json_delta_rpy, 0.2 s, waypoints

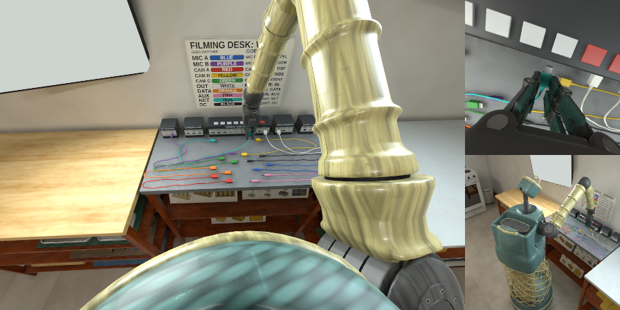R 733 -400 61, 0 0 -100, -36 -93 0, 17. Base. Head -24 49. Camera 122 -33 702, 60 -27 -75, -40 -91 0

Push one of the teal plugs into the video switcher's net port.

{"arm": {"position": {"x": 2.5, "y": -0.3, "z": -11.5}, "rotation": {"roll": -0.1, "pitch": -0.2, "yaw": -0.2}, "grip": 0.00}}
